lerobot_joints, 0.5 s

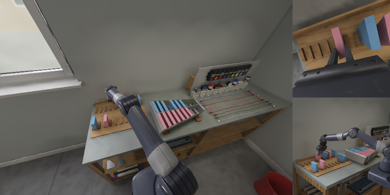R joints -21 75 27 -10 57 25, 772 237 97, 39 0 -92, 0 -100 1, 23. Torso joints 576. Base. Camera 24 132 760, 73 -20 -65, -26 -97 0
{"j1.pos": -20.8, "j2.pos": 75.3, "j3.pos": 26.6, "j4.pos": -9.8, "j5.pos": 56.8, "j6.pos": 24.6, "grip.pos": 21, "t1.pos": 575.7, "forward.pos": 0.0, "left.pos": 0.0, "turn_left.pos": 0.0}

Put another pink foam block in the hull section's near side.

{"j1.pos": -20.7, "j2.pos": 74.6, "j3.pos": 27.4, "j4.pos": -9.4, "j5.pos": 56.6, "j6.pos": 24.4, "grip.pos": 16, "t1.pos": 575.7, "forward.pos": 0.0, "left.pos": 0.1, "turn_left.pos": 0.0}
